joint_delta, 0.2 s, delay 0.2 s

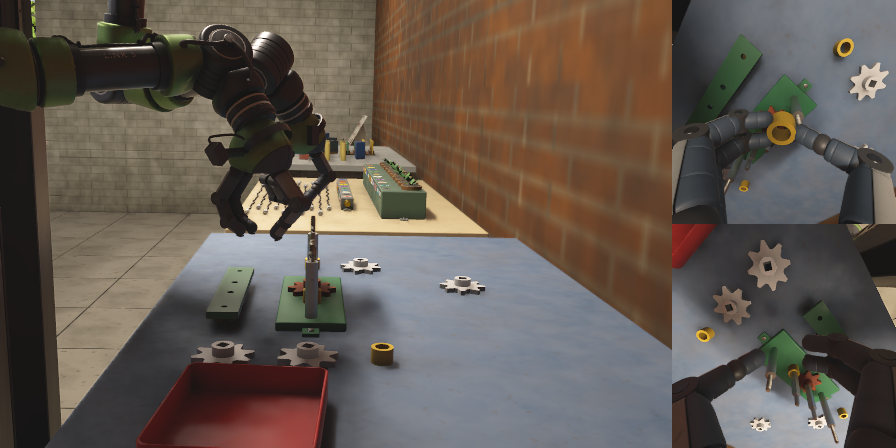R joints -35 -26 122 -38 -82 -108, 312 -140 136, 0 0 -100, -81 58 0, 35, tips 0 -27 129, 12 26 130, -12 25 130. L joints -37 -16 116 -38 -87 -108, 355 95 141, 0 0 -100, 80 60 -1, 18, tips 0 17 128, 12 -19 130, -12 -17 131. Torso joints 815. Base. Camera 388 -1014 320, 3 98 -18, 100 -2 2

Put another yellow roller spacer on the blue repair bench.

R383668371480393570499t500500500i500499500m500500500 L672363567537661393485t500495498i500505497m500506497 B500500500
